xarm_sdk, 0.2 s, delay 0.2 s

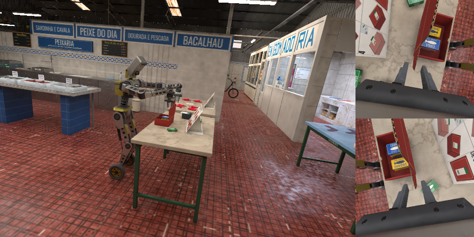R 578 -193 257, 2 38 -93, 100 -5 0, 33. L 597 160 257, -2 -38 -93, -100 5 0, 33. Base. Camera 937 -2301 711, -12 96 -26, 98 15 10
right.set_servo_cartesian([578.5, -192.9, 257.2, -180.0, -22.3, 87.2])
right.set_gripper_position(258)
left.set_servo_cartesian([596.7, 160.3, 257.4, 179.9, -22.1, -92.9])
left.set_gripper_position(253)
base.move(0.0, 0.0, 0.0)

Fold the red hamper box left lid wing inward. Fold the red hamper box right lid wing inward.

right.set_servo_cartesian([576.3, -171.7, 199.8, -179.9, -22.2, 87.1])
left.set_servo_cartesian([591.2, 138.4, 199.7, 179.8, -22.1, -92.9])
base.move(0.1, 0.0, 0.0)
